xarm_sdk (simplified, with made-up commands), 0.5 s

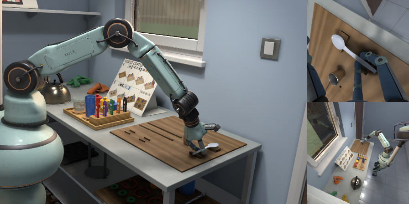R 554 -390 33, 50 1 -87, -87 0 -50, 77, tips 0 -110 128, 13 7 148, -13 7 148. Base. Camera -384 -1124 560, 64 72 -28, 76 -65 5
arm.set_servo_cartesian([554.2, -389.7, 32.6, -150.2, 0.4, -89.9])
arm.set_gripper_position(463)
arm.move_thumb(0.0, -110.2, 127.7)
arm.move_index(13.2, 7.1, 147.8)
arm.move_middle(-13.2, 7.0, 148.1)
base.move(0.0, 0.0, 0.0)

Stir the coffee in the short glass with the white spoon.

arm.set_servo_cartesian([554.3, -389.7, 41.2, -150.2, 0.4, -89.9])
arm.set_gripper_position(449)
arm.move_index(11.6, 7.0, 147.0)
arm.move_middle(-11.4, 6.6, 147.6)
